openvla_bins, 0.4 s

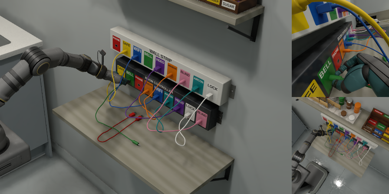R -88 -75 1917, 57 16 81, 66 50 -56, 3, tips 12 29 104, 16 51 106, 5 38 53. Base. Camera 1139, 3 -83 -55

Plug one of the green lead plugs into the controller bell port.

127 128 128 128 128 128 45 128 121 128 127 135 128 128 127 132 128 128 128
